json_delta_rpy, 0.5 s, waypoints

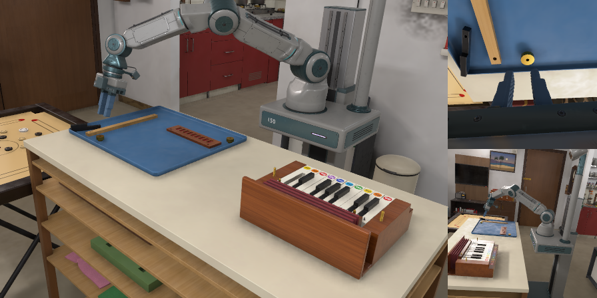R 654 -411 96, 32 0 -95, -3 100 -1, 23. Base. Camera 1388 765 551, -69 -60 -39, -67 74 4

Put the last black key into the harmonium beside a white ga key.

{"arm": {"position": {"x": 11.3, "y": -104.8, "z": -20.1}, "rotation": {"roll": 0.0, "pitch": -2.2, "yaw": -24.9}}}
